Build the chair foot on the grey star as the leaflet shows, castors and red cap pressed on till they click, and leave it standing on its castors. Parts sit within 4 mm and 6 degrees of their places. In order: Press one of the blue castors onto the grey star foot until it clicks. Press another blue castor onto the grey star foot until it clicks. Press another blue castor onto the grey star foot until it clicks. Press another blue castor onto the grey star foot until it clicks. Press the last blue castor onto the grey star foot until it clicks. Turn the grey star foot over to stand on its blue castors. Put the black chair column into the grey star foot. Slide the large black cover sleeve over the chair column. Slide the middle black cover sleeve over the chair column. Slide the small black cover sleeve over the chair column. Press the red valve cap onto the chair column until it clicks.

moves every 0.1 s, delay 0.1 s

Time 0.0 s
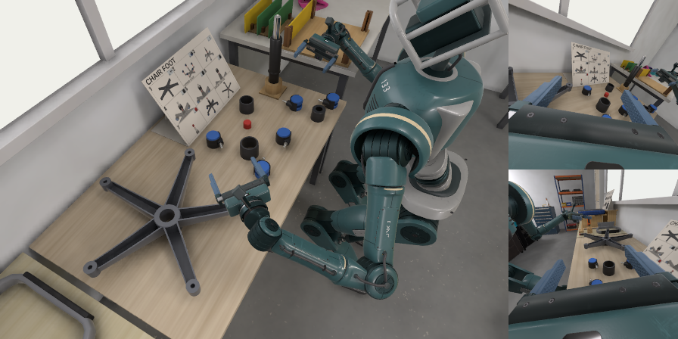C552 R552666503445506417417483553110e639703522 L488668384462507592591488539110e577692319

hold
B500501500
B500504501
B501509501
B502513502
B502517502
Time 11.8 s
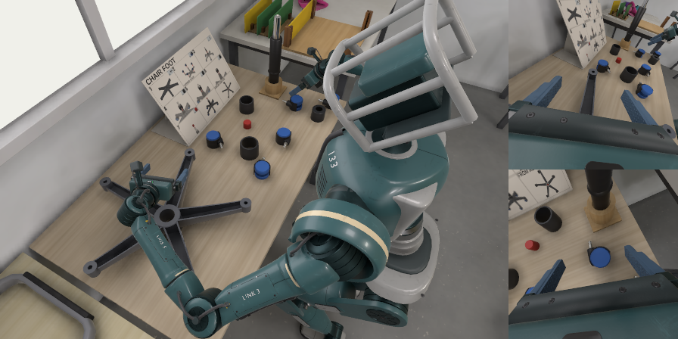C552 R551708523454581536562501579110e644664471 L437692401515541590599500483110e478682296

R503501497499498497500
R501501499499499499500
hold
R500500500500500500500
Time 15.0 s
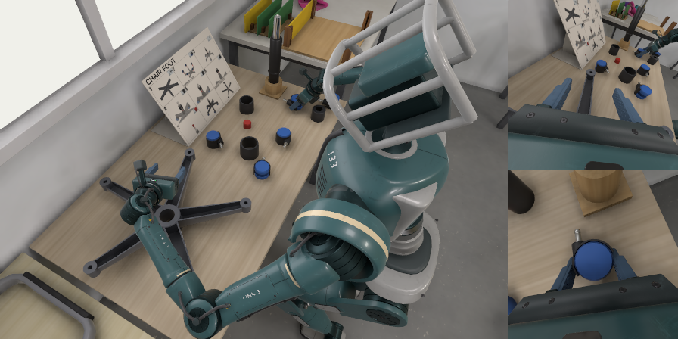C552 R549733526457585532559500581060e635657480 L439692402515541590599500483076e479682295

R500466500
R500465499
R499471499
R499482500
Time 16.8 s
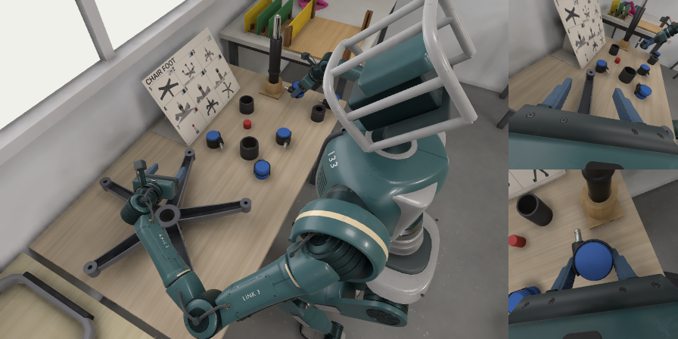C552 R549717527457585532559500581060e635678470 L439692402515541590599500483076e479682295

hold
R501500500494510504500e502494502
R500500500489522508500
R500499500484533512500
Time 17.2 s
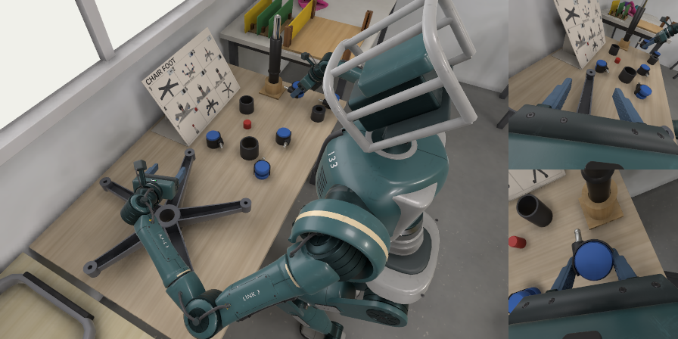C552 R549717526457585532563503578060e635679470 L439692402515541590599500483076e479682295

R500499500481540515500
R500499501479543516500
R500499501479542516500
R500499501481537514500
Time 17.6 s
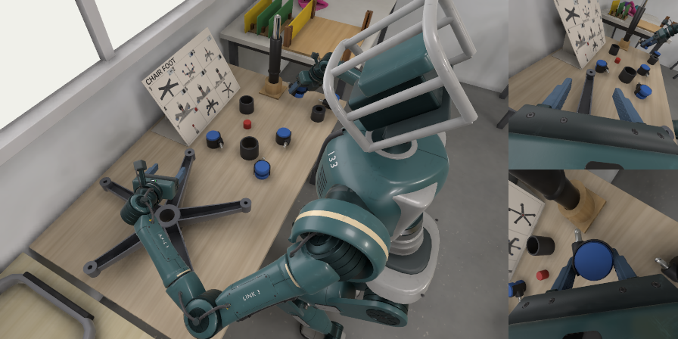C552 R549717526457585532589533530060e632685467 L439692402515541590599500483076e479682295

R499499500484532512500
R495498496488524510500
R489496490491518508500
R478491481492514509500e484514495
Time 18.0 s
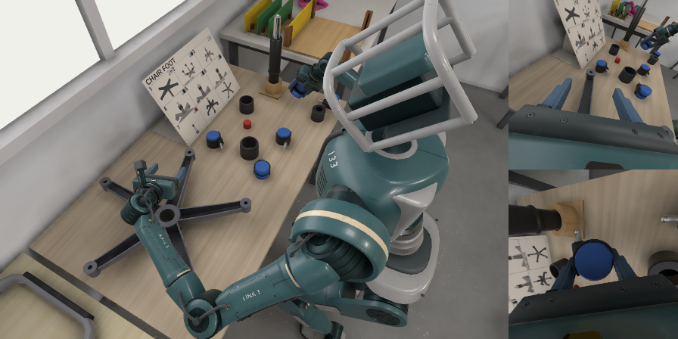C552 R548717526457585531584551479060e627692464 L439692402515541590599500483076e479682295

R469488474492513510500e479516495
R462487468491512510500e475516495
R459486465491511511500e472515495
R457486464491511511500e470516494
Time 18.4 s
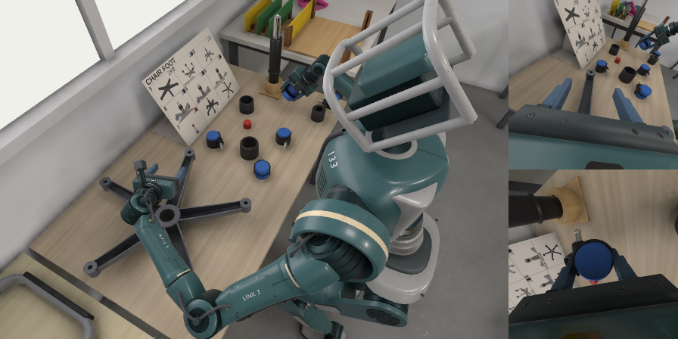C552 R536713516452582530570557457060e619698462 L439692402515541590599500483076e479682295

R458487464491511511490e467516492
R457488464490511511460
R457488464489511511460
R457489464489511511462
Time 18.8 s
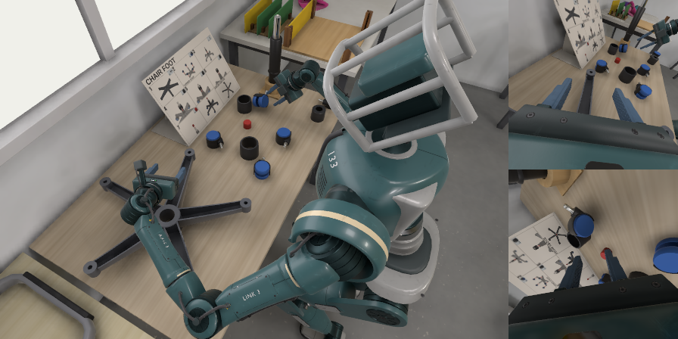C552 R518707501444578528552560439038e606705459 L439692402515541590599500483076e479682295

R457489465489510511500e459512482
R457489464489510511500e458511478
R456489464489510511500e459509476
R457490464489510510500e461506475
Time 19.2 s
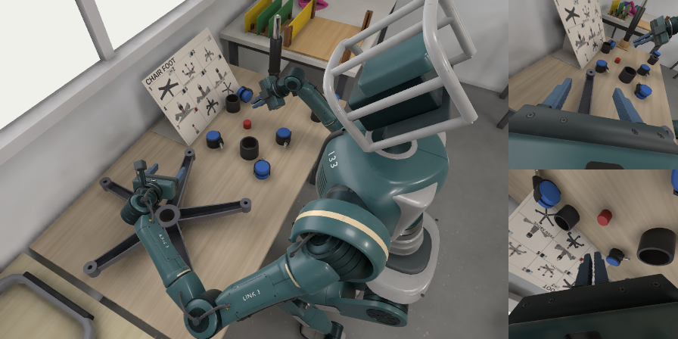C552 R500702485436573525533555423002e589710452 L439692402515541590599500483076e479682295

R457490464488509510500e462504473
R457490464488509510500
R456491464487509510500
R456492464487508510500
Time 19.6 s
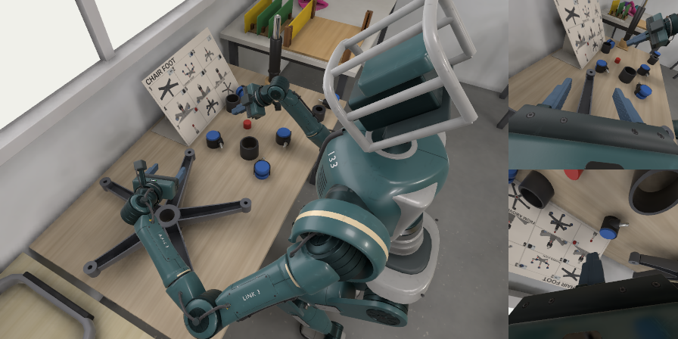C552 R481698470430567522514544411000e573711441 L439692402515541590599500483076e479682295

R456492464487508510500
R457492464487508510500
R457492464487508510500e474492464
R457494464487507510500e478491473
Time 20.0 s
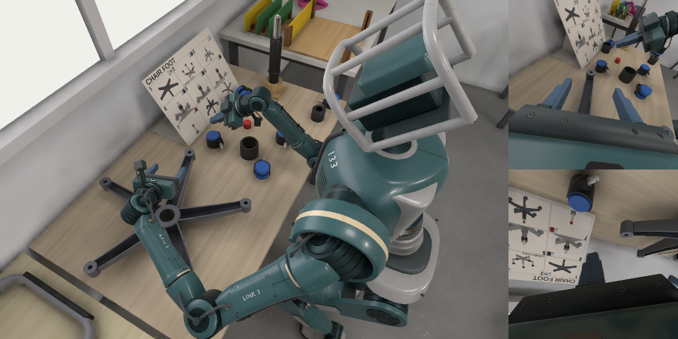C552 R463695455423561519498527404000e560710428 L439692402515541590599500483076e479682295

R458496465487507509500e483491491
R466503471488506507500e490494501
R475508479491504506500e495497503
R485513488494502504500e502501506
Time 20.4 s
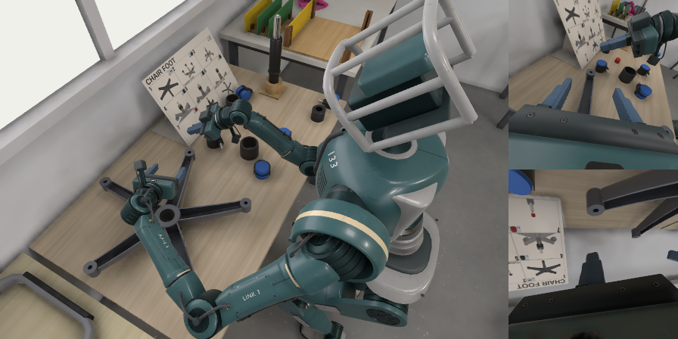C552 R446693440418555517485508401000e552706421 L439692402515541590599500483076e479682295

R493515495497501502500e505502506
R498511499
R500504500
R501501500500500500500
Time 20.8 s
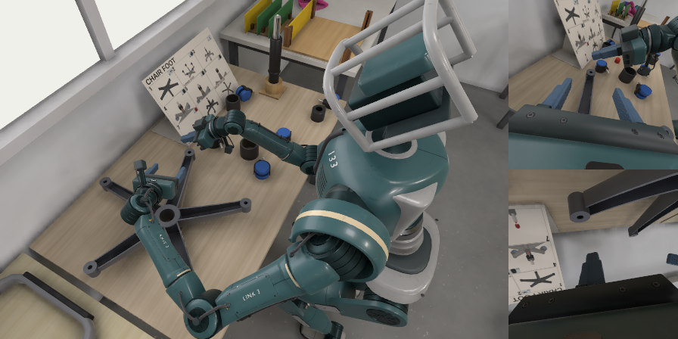C552 R442698437417553515483502402000e553706423 L439692402515541590599500483076e479682295

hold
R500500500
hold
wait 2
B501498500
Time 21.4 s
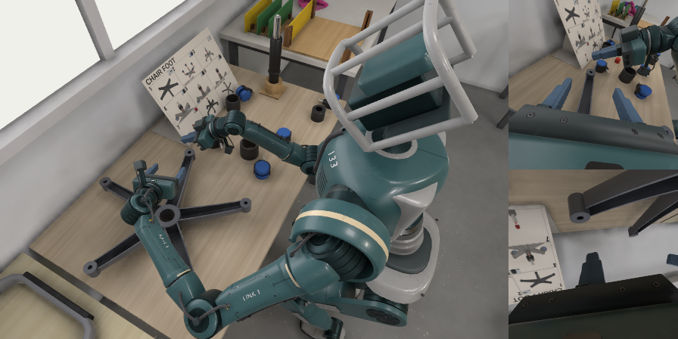C552 R442698437417553515483501402000e553706423 L439692402515541590599500483076e479682295

B503492500
B507483500
B510475500
B512471500
